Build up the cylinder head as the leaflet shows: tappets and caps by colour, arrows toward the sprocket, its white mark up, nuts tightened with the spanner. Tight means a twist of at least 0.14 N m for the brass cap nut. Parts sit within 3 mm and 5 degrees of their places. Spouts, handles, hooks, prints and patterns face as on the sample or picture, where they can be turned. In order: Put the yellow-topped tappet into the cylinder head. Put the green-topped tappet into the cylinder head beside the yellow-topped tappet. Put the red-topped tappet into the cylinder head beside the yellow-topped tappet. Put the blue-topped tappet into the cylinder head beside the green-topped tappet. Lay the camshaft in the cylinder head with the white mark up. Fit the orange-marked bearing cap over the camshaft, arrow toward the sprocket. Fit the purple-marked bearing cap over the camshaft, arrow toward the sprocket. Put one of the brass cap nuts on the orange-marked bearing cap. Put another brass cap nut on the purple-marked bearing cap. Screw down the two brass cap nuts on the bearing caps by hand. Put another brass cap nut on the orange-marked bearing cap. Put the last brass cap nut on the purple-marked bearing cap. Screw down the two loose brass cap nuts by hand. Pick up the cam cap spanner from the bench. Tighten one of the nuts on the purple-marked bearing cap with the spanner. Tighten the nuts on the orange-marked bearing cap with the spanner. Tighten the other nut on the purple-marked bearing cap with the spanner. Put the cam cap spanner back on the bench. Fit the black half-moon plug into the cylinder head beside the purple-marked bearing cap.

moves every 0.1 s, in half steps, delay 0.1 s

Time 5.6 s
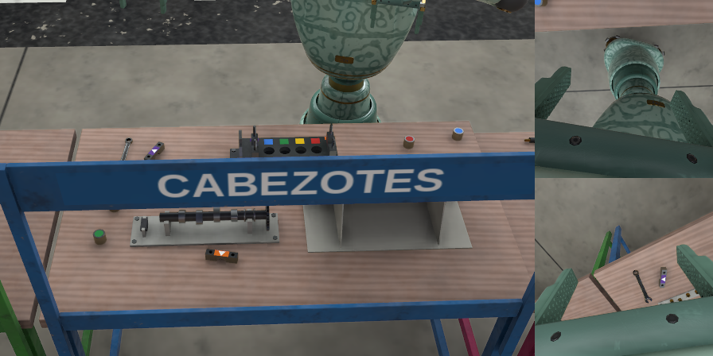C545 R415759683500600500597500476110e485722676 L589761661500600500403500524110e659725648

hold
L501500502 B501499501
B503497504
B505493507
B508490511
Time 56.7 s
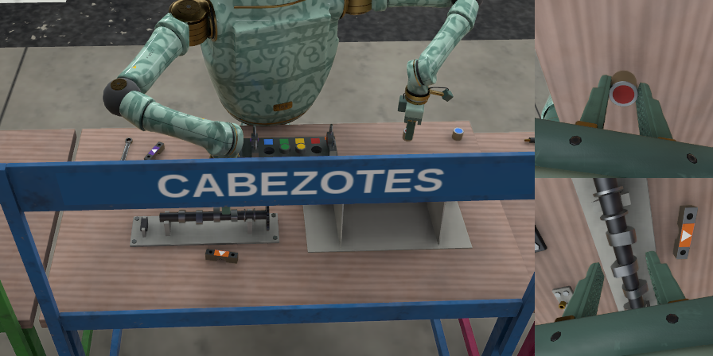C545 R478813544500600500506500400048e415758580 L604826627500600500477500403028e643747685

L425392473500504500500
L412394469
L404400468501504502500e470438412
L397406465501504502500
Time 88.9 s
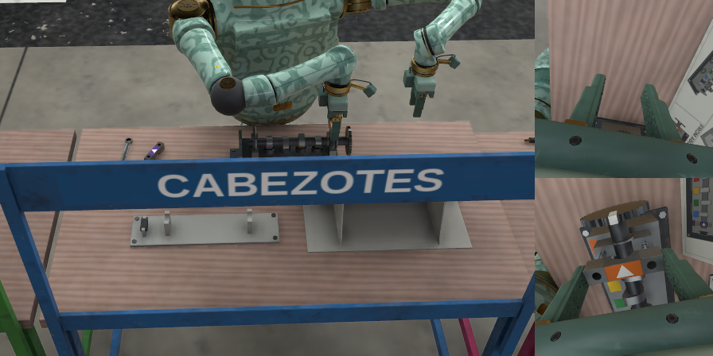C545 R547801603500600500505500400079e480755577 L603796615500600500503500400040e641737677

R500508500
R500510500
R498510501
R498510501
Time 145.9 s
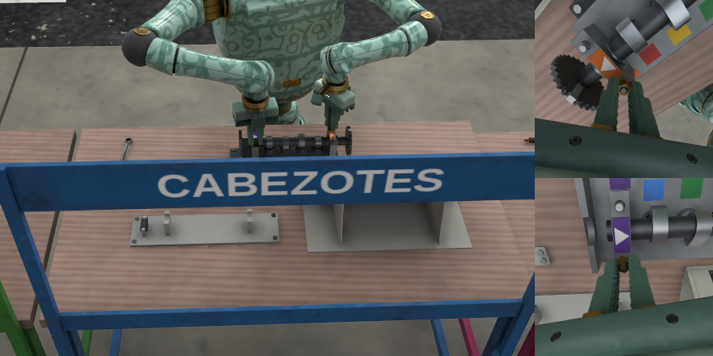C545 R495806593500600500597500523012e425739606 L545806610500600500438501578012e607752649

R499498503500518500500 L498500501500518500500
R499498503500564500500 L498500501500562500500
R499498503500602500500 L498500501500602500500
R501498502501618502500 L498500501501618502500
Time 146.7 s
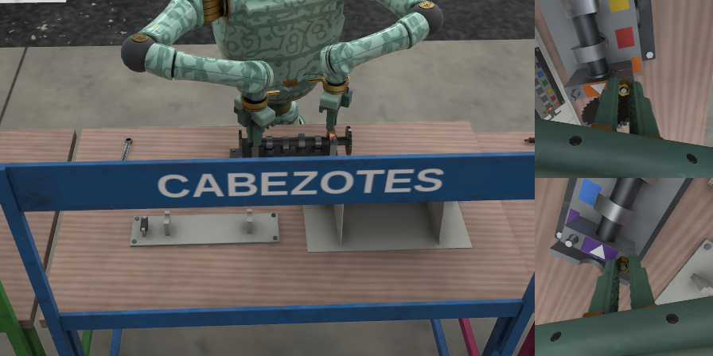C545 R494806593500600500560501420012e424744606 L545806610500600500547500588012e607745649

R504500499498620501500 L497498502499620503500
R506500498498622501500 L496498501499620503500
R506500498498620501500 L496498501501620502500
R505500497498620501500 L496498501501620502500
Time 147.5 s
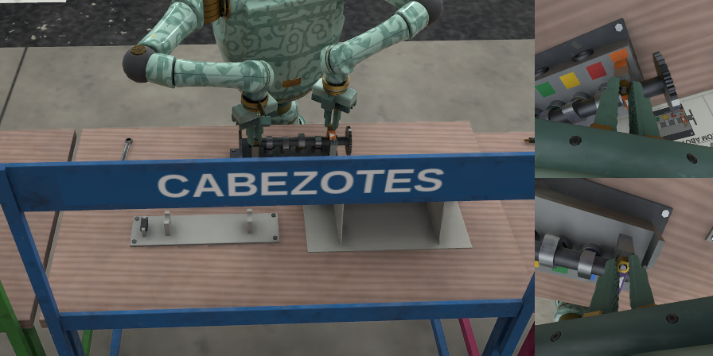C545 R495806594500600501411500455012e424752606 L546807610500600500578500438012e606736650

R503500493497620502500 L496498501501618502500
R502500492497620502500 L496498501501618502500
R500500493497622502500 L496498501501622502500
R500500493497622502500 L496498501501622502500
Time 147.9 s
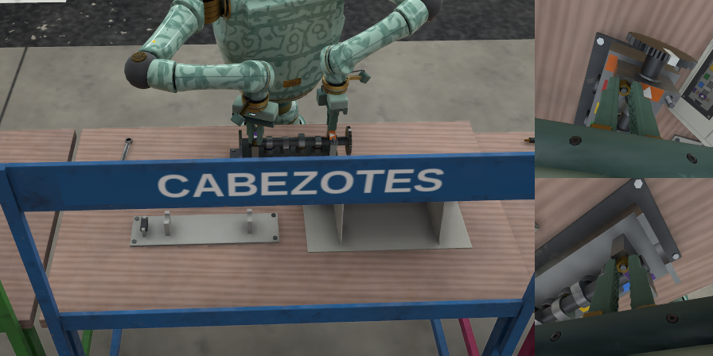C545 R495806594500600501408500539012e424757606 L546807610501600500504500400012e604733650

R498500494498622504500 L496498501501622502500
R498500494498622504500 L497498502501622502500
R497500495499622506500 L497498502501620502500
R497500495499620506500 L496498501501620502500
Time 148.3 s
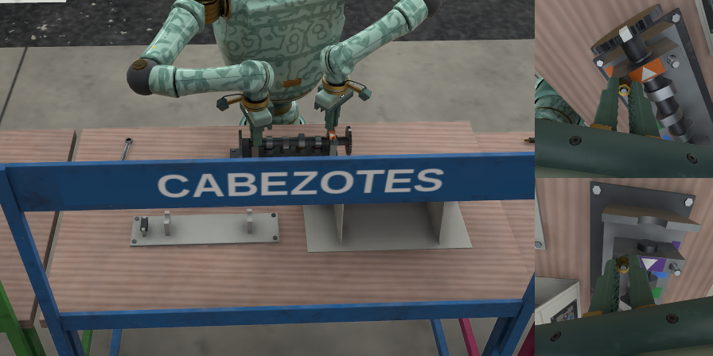C545 R496806594501600501471500596012e425763607 L546807610500600500425500434012e604731650

R496500498499604506500 L496498501500602500500
R496500498499560503500 L496498501500558500500
hold
hold
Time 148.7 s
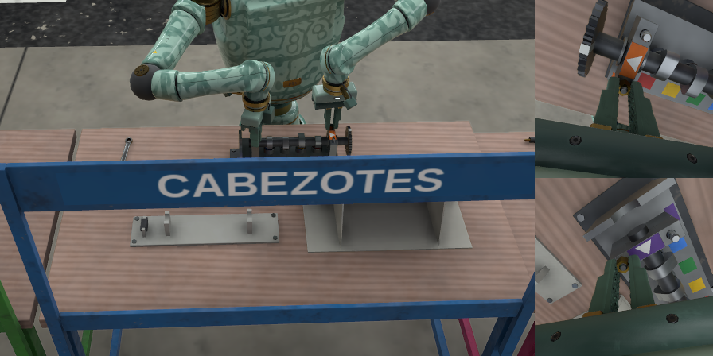C545 R496806593500600500529500596012e426767607 L546807610500600500401500485012e603729650

R498500501500500500500
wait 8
R498500501500500500508 L496498501500500500510
L496498501500500500508
L497498502
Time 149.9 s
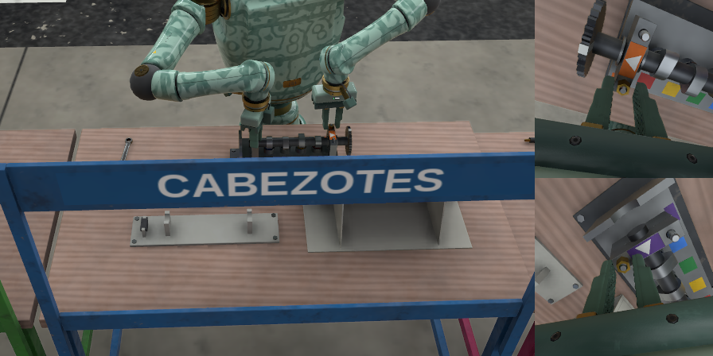C545 R495806593500600500529500596020e426767607 L545807610500600500401500486022e603729650

hold
R500498500500480500500 L501498502500484500500
R498498501500436500500 L500498500500452500500
R497498499499400498500 L500498500500426500500
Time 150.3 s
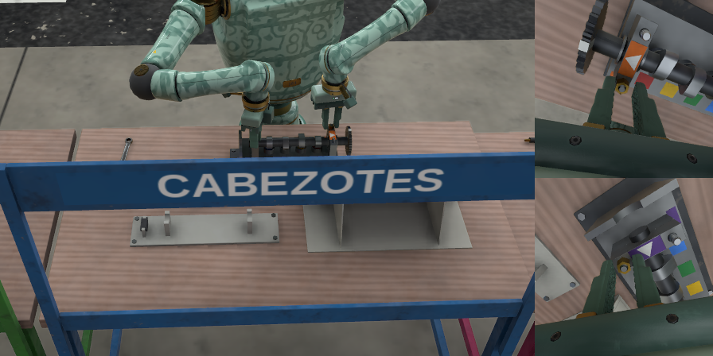C545 R495806593500600500518500598020e426767607 L545807611501600500403501477020e603729650

R498498501499386498500 L500500500500416500500
R498500501502386499500 L501500502500414500500
R500500500502386499500 L501500502500414500500
R500498500501388497500 L498498501500414500500
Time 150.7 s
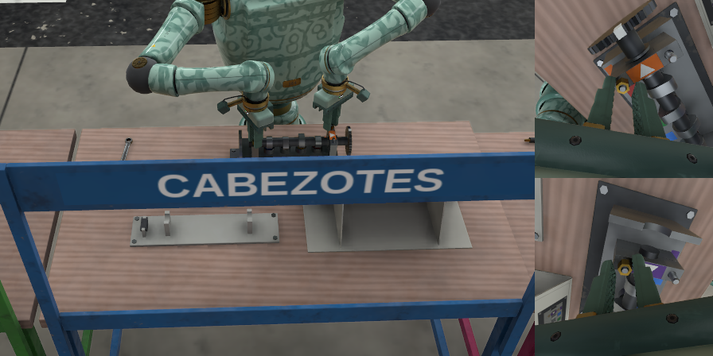C545 R495806593500600500440500580020e425761607 L545807610500600500434500425020e603730650

R501498502501386497500 L498498501500414500500
R501498502499386498500 L501500502500416500500
R500498500499384498500 L501500502500414500500
R500498500501386497500 L501500502500414500500
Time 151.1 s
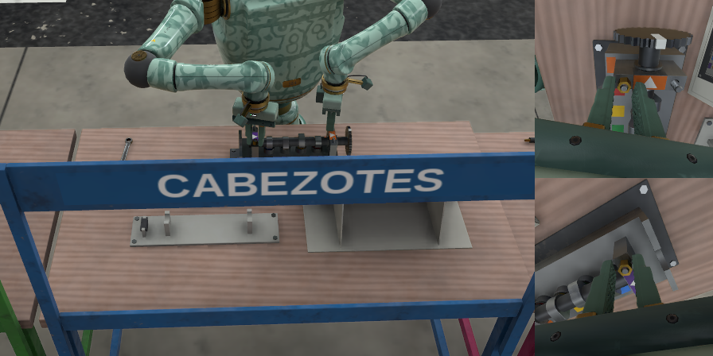C545 R495806593500600500400500509020e424756606 L545807611500600500490500400020e604732650

R498498501501386497500 L500498500500414500500
R498498501501386497500 L500498500500414500500
R500500500499386498500 L498500501500416500500
R500500500499384498500 L499500503500414500500
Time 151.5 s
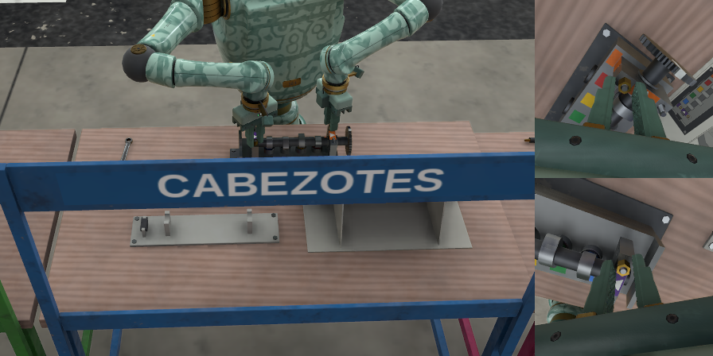C545 R495806593500600500426500432020e424752606 L545806610500600500551500414020e605734650

R501498502502386499500 L501500502500414500500
R500498500502386499500 L500500500500414500500
R500498500501386497500 L500500500502414499500
R498498501499386498500 L500498500502414499500e504518499
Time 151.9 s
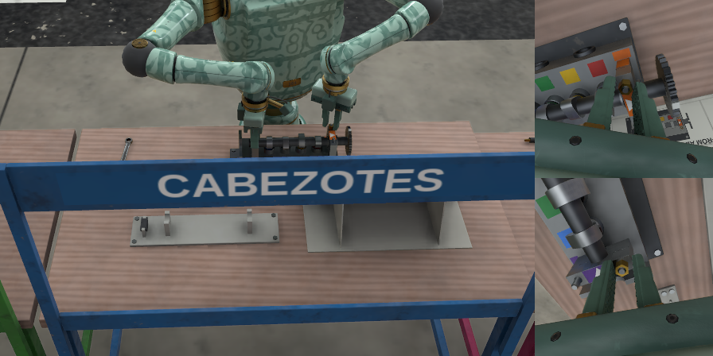C545 R495806593500600500501500400020e424747606 L545807610499600500592501460020e606736650

R498498501499386498500 L498498501500414500500
R501500502500404500500 L499500503499430498500
R501500502500450500500 L501500502499464498500
R500498500500486500489 L501500502500490500489
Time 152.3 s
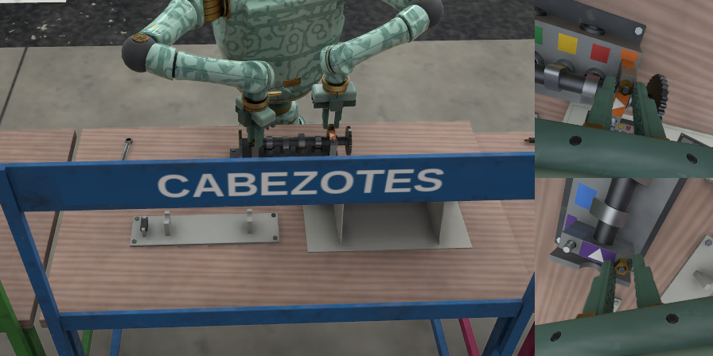C545 R495806593500600500563500423020e424744606 L545807610500600500600500510020e606739650

hold
R502498499 L498498501500500500500
hold
R502498499500522500500 L496498501500518500500
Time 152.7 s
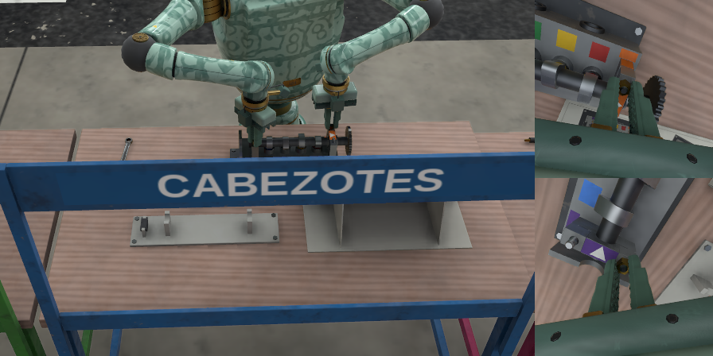C545 R495806594500600500568500427012e424744606 L545807610500600500599500515012e607739650

R502498499500568500500 L496498501500556500500
R502498499498608501500 L496498501501584502500
R503498498498622501500 L496498501501594502500
R503498498498624501500 L496498501499598503500
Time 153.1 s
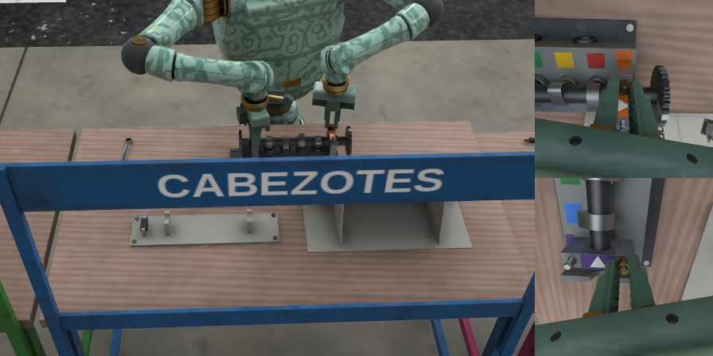C545 R495806594500600500522500402012e424746606 L545807610500600500597500474012e606738650

R503498498499624503500 L496498501499600503500
R503498498499624503500 L496498501499598503500
R502498496498624501500 L496498501499596503500
R502498496498624501500 L496498501501598502500
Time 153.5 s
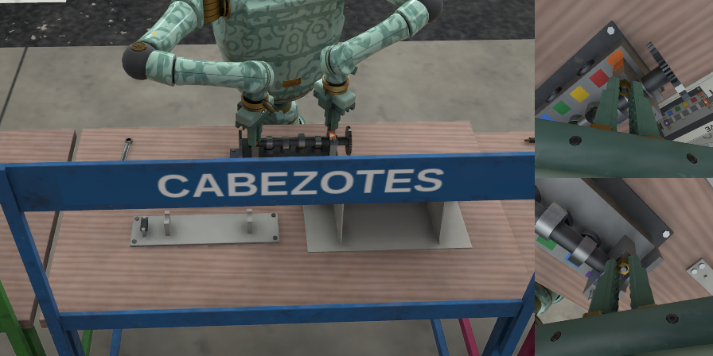C545 R495806594500600501438500422012e424750606 L546807610500600500557500418012e605735650

R502498496498626501500 L496498501501598502500
R502498496498624504500 L496498501501598502500
R501500494498626504500 L496498501501598502500
R501500494499624503500 L496498501501596502500
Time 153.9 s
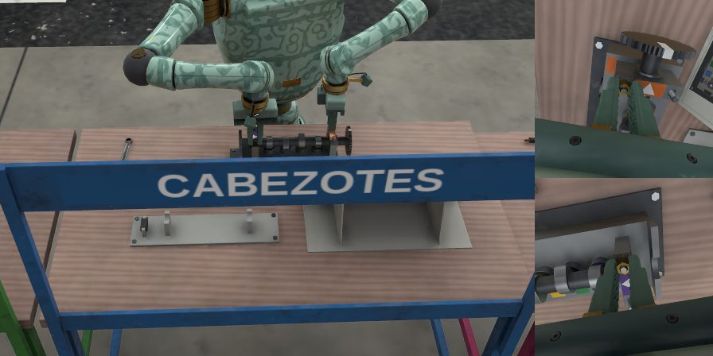C545 R495806594500600501400500500012e424755606 L546807610501600500490500400012e604732650

R499500496498624501500 L496498501501596502500
R499500496498624504500 L496498501501598502500
R499500496498624504500 L496498501501598502500
R499500496498626504500 L496498501501598502500
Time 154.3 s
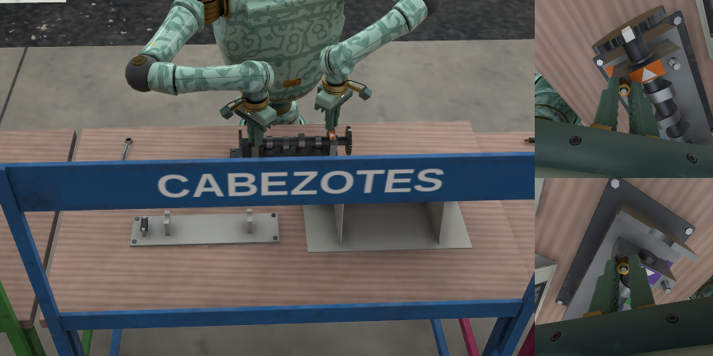C545 R495806594501600501428500569012e424760607 L546807610501600500436501423012e603730650

R498500497499624503500 L496498501501598502500
R499500498499604503500 L496498501501580502500
R499500498499556503500 L496498501501542502500
R499500498499518503510 L496498501501516502510
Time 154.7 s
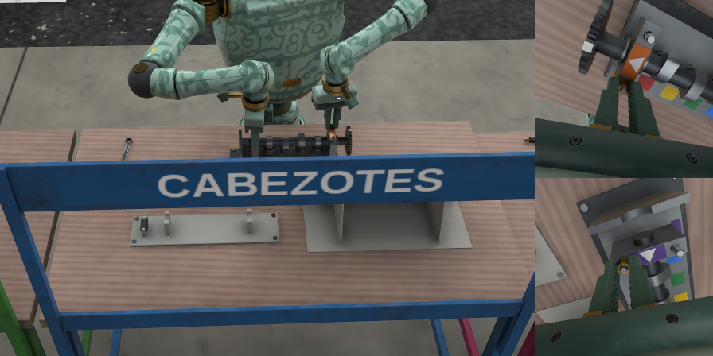C545 R495806594501600500509500600012e425765607 L546807610501600500402501481012e603729650

R499500498501504502508 L496498501500506500508
L497500502500502500500
L499500503
hold
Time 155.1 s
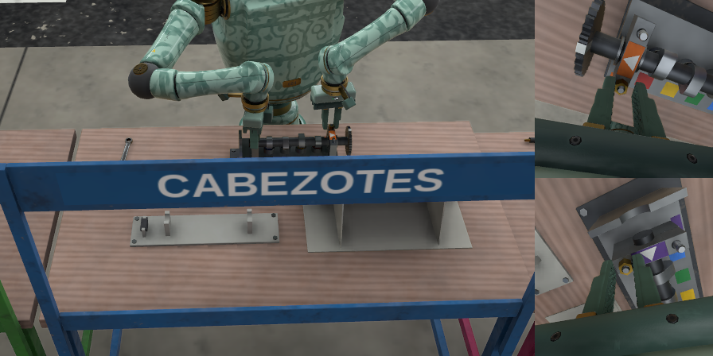C545 R495806593500600500512499599020e426766607 L545807610501600500401501484020e602729650

hold
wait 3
L501500502
L503502501
hold
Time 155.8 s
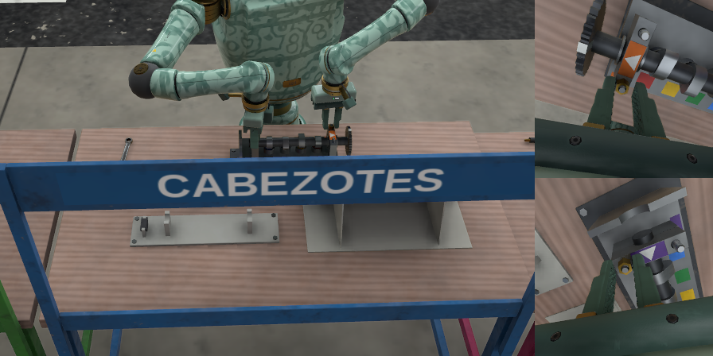C545 R495806593500600500512500599020e426766607 L545807611501600500401501485020e603729650

hold
hold
R498482501 L498482501
R498462501 L499464503500498500500
R487440499500496500500 L506442508500490500500
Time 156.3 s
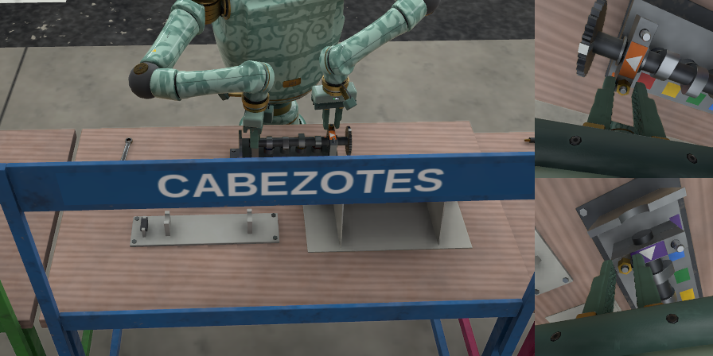C545 R495805593500600500512500599020e426765607 L545806610501600500401501485020e603728650

R468432495500492500503 L514428517500478500500
R427464488500484500500 L528438532500454500500
R392510483500476500500 L542458544500432500500
R377544478500472500500 L549478552500422500500
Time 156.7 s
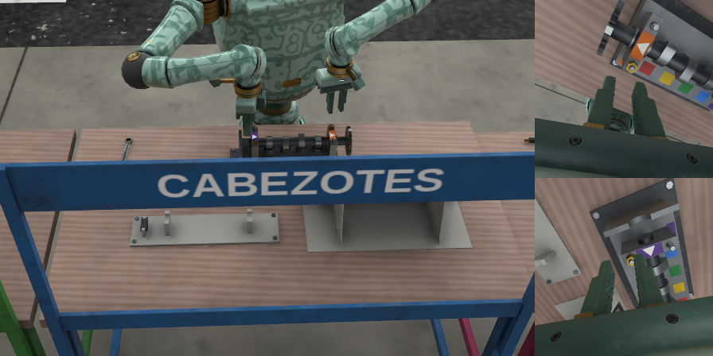C545 R487794592500600500506500600023e420758609 L549793614500600500406500467020e607721655

R377560478499472498500 L552488552501418502500
R383568479500474500500 L553498554503418501500
R387570482500476500500 L553502554502418499500
R387572482498476501500 L552506552502418499500
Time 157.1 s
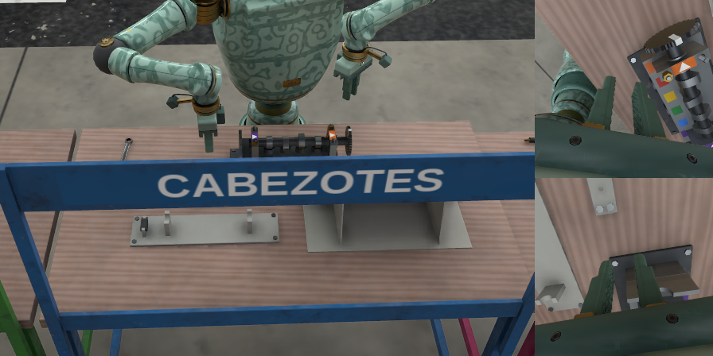C545 R462806587500600500486500599023e400758624 L559790624500600500440500420020e619719664

R389572480498476501500 L552508552502418499500
R401568482498478501500 L553512554502416499500
R418558485498482501500 L552514552500418500500
R440542489498488501500 L552516552501418502500
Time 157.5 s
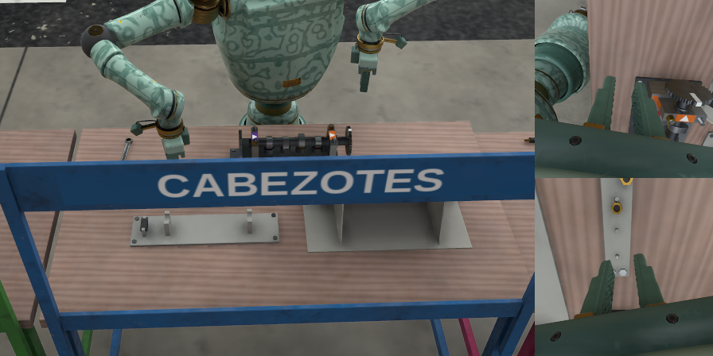C545 R439821583500600501469500595023e392755635 L570792635500600500495500400020e630721675

R461528495500492500500 L552516552503420501500
R482514498 L547514548502426499500
L539514541502436499500
R500498500 L527510530502454499500
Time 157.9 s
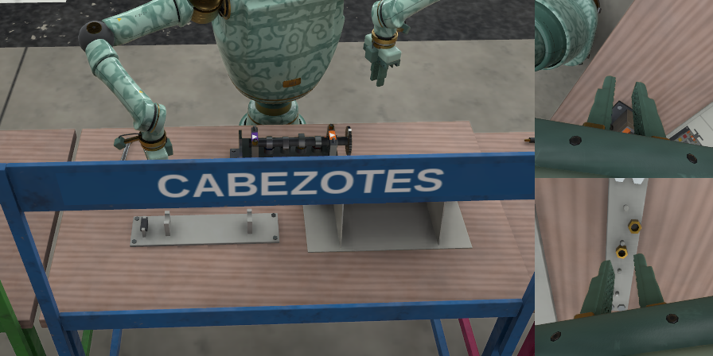C545 R430828581500600501462499593023e390755638 L581795646499600500551500414020e640727688

L518506519502470499500
L508502509500486500500
L502500503500496500500
hold
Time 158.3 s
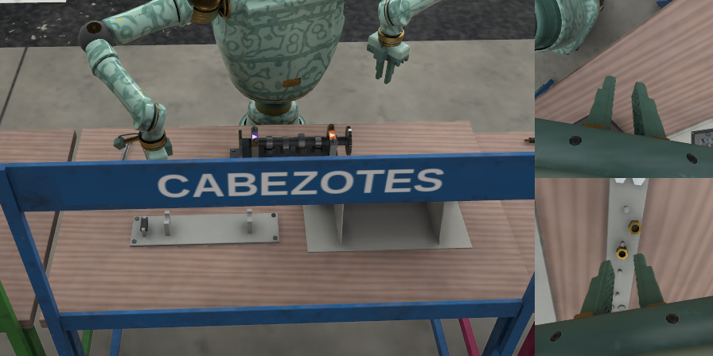C545 R430828581500600500462500593023e390755638 L585797650499600500571500429020e643729694

hold
hold
R500506500500494500500
R499516498500490500500
R499526498499488498500 L500500500
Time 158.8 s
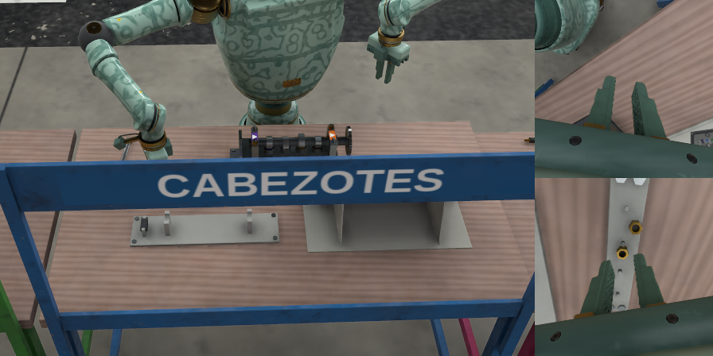C545 R430829581500600500461500592023e390755638 L585797650500600500571500429020e643729694

R497532499499488498500
R497530499498490501500
R500524500
R501514502
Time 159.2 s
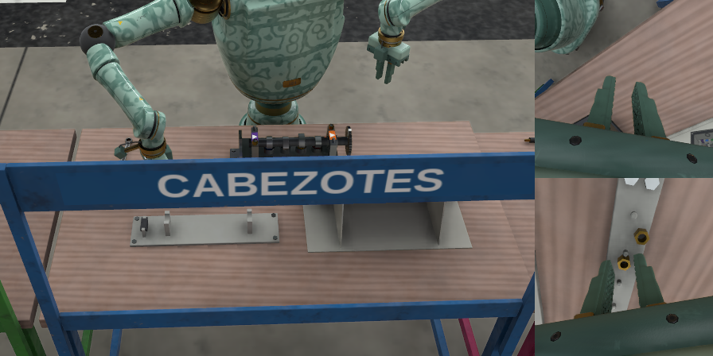C545 R430835580500600500453500588023e391757637 L585797650500600500571500429020e643729694

hold
R498500501500500500486
hold
hold
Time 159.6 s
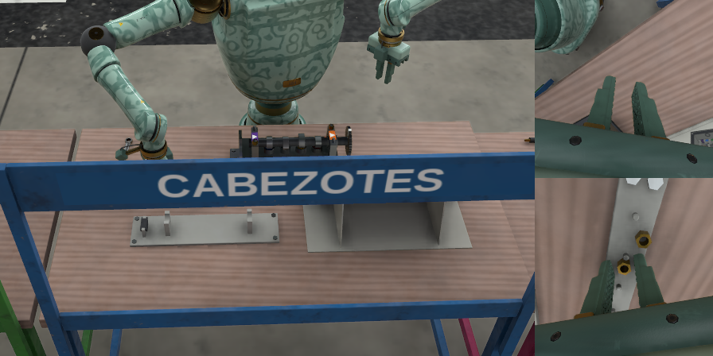C545 R430836580500600500453500588023e391757637 L585797650500600500571500429020e643729694

hold
hold
hold
R501484497
R504462499
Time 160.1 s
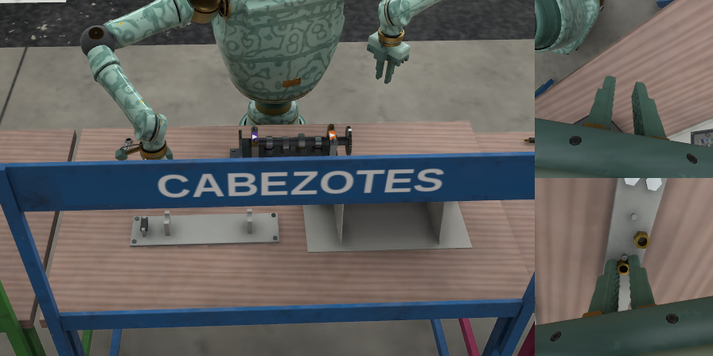C545 R430836581500600500453500588012e391757637 L585797650500600500571500429020e643729694

R522430500499496498500
R542410506500492500500
R573402509502488499500
R598408514502486499500
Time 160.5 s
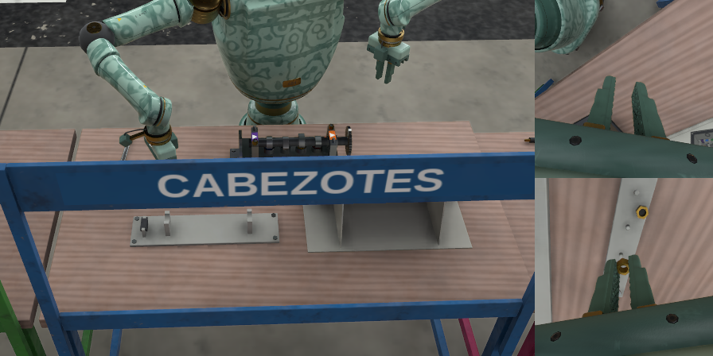C545 R436821581500600499450500586012e391755637 L585797650500600500571500429020e643729694

R616416516502482499500
R626426517500480500500e556510429
R630436519500478500500e569504420
R635444518500478500500
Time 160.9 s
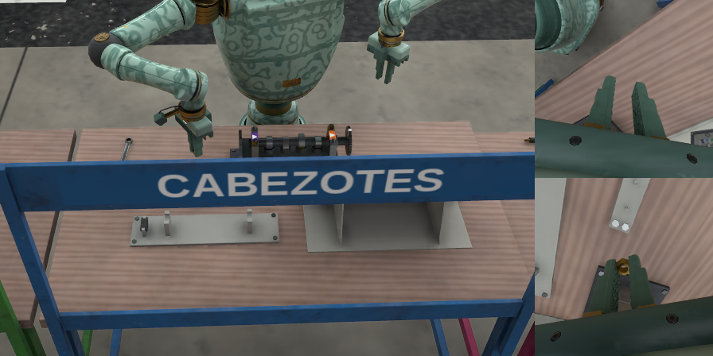C545 R457806584500600499440500580012e398757627 L585797650500600500571500429020e643729694

R638454519502478499500
R639458518502478499500
R639468521500478500500
R639476521500478500500
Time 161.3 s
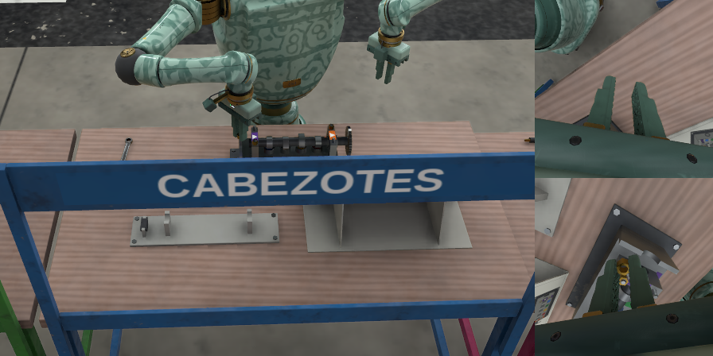C545 R489795588500600500427500568012e418756609 L585797650500600500571500429020e643729694

R640486520501478497500
R642494518501478497500
R642508518499478498500
R638520519499478498500
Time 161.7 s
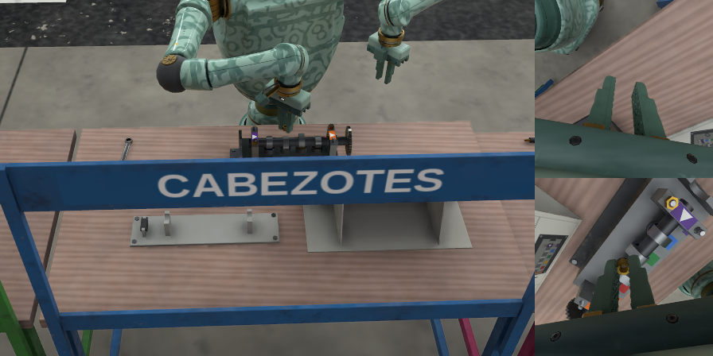C545 R519793592499600500417499556012e445754599 L585797650500600500571500429020e643729694

R625530518499480498500
R606538516501482497500
R576536510499488496500
R545528506498492497500
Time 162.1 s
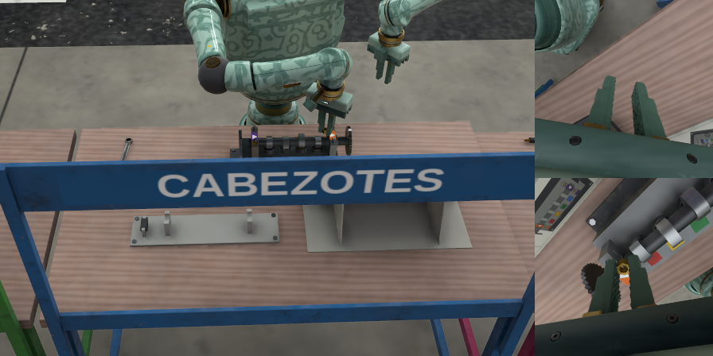C545 R541798596499600500411499545012e471755600 L586797650500600500571500429020e643729694

R520514501
hold
R500500500
hold
hold
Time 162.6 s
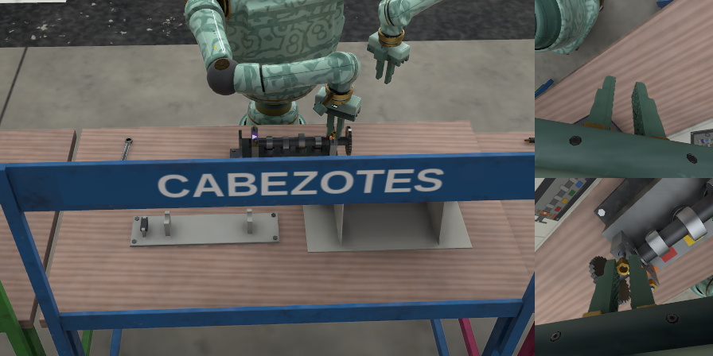C545 R548801597500600499409500541012e476757601 L585797650500600500571500429020e643729694

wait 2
R499502498
R501506497500498500500
R501508497
R501508497500498500500
R500508500
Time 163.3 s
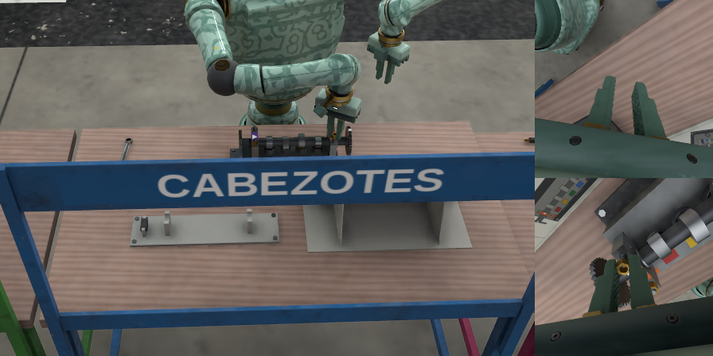C545 R548803596500600500409500541012e476758601 L585797650500600500571500429020e643729694

R500508500
R500512500
R500510500
R500508500
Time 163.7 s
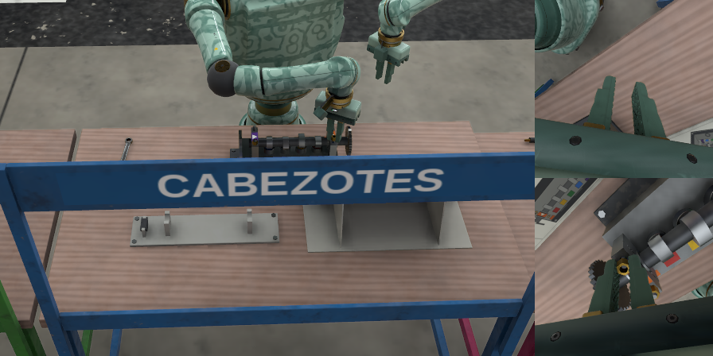C545 R548805596500600500408500540012e476759601 L585797650500600500571500429020e643729694

R500508500
R502508499
hold
R500500500
hold
